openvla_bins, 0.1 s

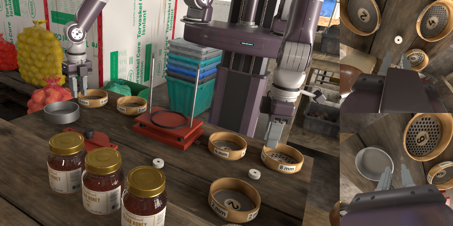R -343 -76 1025, -8 90 43, 68 -26 68, 28. L 269 71 724, -8 90 44, 22 -41 88, 28. Base. Camera 1241, 9 -90 -42

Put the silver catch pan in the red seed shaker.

125 131 129 128 127 127 76 114 142 122 127 142 135 77 128 128 128
